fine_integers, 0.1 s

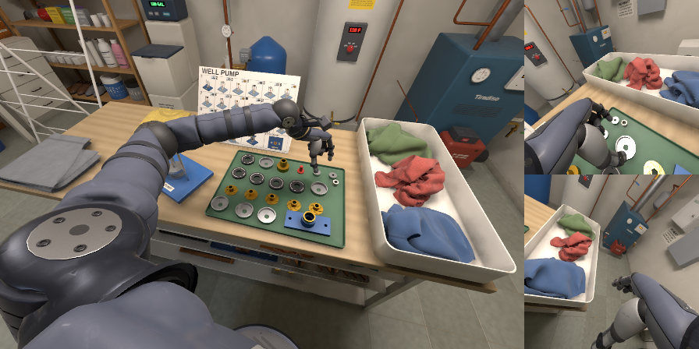R 516 -325 274, 0 0 -100, 100 0 0, 96, tips 15 -12 123, 21 106 124, 4 106 125, -13 107 122, -28 104 102. L 606 167 137, -7 -37 -93, -98 18 0, 39, tips 15 -9 125, 15 -83 126, 6 -43 73, -10 -40 66, -22 -39 59. Base. Head 36 47. Camera 115 47 585, 55 40 -73, 59 -81 0
51638,-32516,27373,-22190,-22214,-3,9600,1494,-1202,12307,2111,10564,12424,395,10632,12533,-1255,10667,12163,-2815,10435,10223,60625,16687,13652,18047,-21739,3485,3932,1499,-900,12497,1536,-8321,12581,611,-4343,7344,-1012,-3999,6579,-2151,-3904,5896,0,0,0,6272,8216

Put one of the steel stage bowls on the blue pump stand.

51640,-32521,27376,-22196,-22208,1,9600,1492,-1200,12307,2112,10562,12425,393,10631,12533,-1256,10666,12164,-2816,10434,10224,61278,17829,9415,17721,-21981,3412,4512,1512,-564,12403,1536,-8821,12486,611,-4343,7389,-1016,-4009,6607,-2111,-3905,5943,4,0,-3,6256,8216
